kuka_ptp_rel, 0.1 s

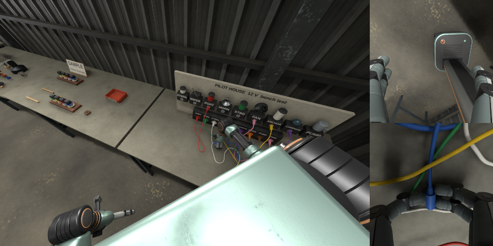R joints -5 29 86 30 -81 -156, 385 -413 4, 0 2 -100, -90 44 0, 11, tips 0 -16 130, 12 12 131, -12 12 131. L joints -33 7 139 7 -105 91, 232 247 132, 0 -1 -100, -9 -100 1, 126, tips 0 75 145, 12 -74 147, -12 -74 147. Torso joints 906. Base. Head -26 53. Camera 118 -33 799, 54 -26 -80, -44 -90 0

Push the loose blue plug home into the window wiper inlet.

R: GRIP(0.0)
R: SET_thumb({thumb_x 0.0, thumb_y 9.5, thumb_z -7.4})
R: SET_index({index_x 0.0, index_y -8.2, index_z -4.9})
R: SET_middle({middle_x 0.0, middle_y -8.2, middle_z -5.4})
